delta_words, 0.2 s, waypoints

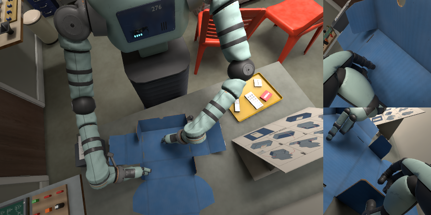R -164 748 -7, 19 98 -1, 98 -19 1, 20, tips 13 16 90, 14 62 91, 5 37 62. L -36 793 134, -1 100 0, 99 1 12, 63, tips 12 13 102, 13 -89 104, 5 -37 62. Base. Camera 803, -10 93 37, 99 11 0

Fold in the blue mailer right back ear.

R left 1 down 4 near 14 ccw 3 tipleft 6 close 5t501502499i500496499m500500499 L right 3 down 16 away 2 tipaway 0 close 15t503492502i502515504m500500500 B500500500
